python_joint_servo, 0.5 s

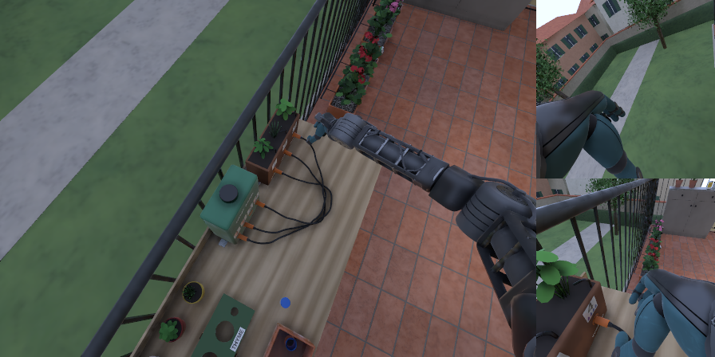R joints 37 44 -57 73 32 -41 94, 651 -323 95, 24 46 -86, 71 -69 -17, 31, tips 16 15 107, 16 78 108, 7 44 72, -10 41 64. L joints -17 130 43 90 113 -74 27, 537 342 717, 0 0 -100, -100 0 0, 96, tips 15 12 123, 21 -106 124, 4 -106 125, -13 -107 122. Torso joints 559. Base. Head -19 66. Camera 217 -19 850, 39 -13 -91, -32 -95 0
right.servo_j([0.650, 0.764, -0.993, 1.269, 0.557, -0.715, 1.646])
right.gripper.move(0.031)
right.move_thumb(0.016, 0.015, 0.107)
right.move_index(0.016, 0.078, 0.108)
right.move_middle(0.007, 0.044, 0.072)
right.move_ring(-0.010, 0.041, 0.064)
left.servo_j([-0.294, 2.263, 0.751, 1.565, 1.974, -1.287, 0.467])
left.gripper.move(0.096)
left.move_thumb(0.015, 0.012, 0.123)
left.move_index(0.021, -0.106, 0.124)
left.move_middle(0.004, -0.106, 0.125)
left.move_ring(-0.013, -0.107, 0.122)
torso.move(0.559)
base.move(0.000, 0.000, 0.000)
head.move(-0.331, 1.149)

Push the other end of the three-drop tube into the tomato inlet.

right.servo_j([0.573, 1.050, -0.917, 1.599, 0.672, -0.788, 1.660])
right.gripper.move(0.030)
right.move_thumb(0.016, 0.016, 0.107)
right.move_index(0.015, 0.079, 0.108)
right.move_middle(0.007, 0.044, 0.074)
right.move_ring(-0.010, 0.041, 0.065)
head.move(-0.329, 1.149)
